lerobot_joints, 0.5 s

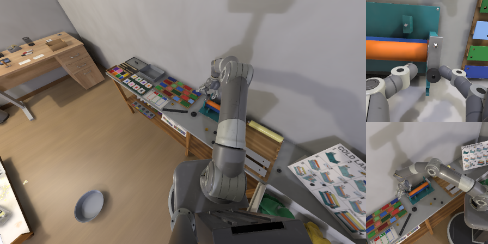R joints 16 60 7 63 -25 67 -73, 751 -145 129, 1 0 -100, 69 72 1, 36, tips 0 -29 175, 30 118 163, 0 31 178, -30 118 163. Torso joints 846. Base. Camera 9 151 896, 54 -5 -84, -8 -100 0
{"j1.pos": 15.9, "j2.pos": 60.1, "j3.pos": 7.3, "j4.pos": 63.2, "j5.pos": -25.4, "j6.pos": 66.7, "j7.pos": -72.9, "grip.pos": 24, "thumb_x.pos": 0.0, "thumb_y.pos": -28.8, "thumb_z.pos": 175.3, "index_x.pos": 30.3, "index_y.pos": 117.9, "index_z.pos": 162.9, "middle_x.pos": 0.0, "middle_y.pos": 30.7, "middle_z.pos": 178.5, "ring_x.pos": -30.3, "ring_y.pos": 117.6, "ring_z.pos": 162.5, "t1.pos": 846.0, "forward.pos": 0.0, "left.pos": 0.0, "turn_left.pos": 0.0}

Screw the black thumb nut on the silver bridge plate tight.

{"j1.pos": 13.7, "j2.pos": 63.1, "j3.pos": 6.8, "j4.pos": 57.1, "j5.pos": -26.4, "j6.pos": 70.6, "j7.pos": -72.9, "grip.pos": 21, "thumb_x.pos": 0.0, "thumb_y.pos": -28.5, "thumb_z.pos": 175.2, "index_x.pos": 30.3, "index_y.pos": 123.5, "index_z.pos": 158.0, "middle_x.pos": 0.0, "middle_y.pos": 26.7, "middle_z.pos": 177.6, "ring_x.pos": -30.3, "ring_y.pos": 123.9, "ring_z.pos": 157.8, "t1.pos": 846.0, "forward.pos": 0.0, "left.pos": 0.0, "turn_left.pos": -0.1}
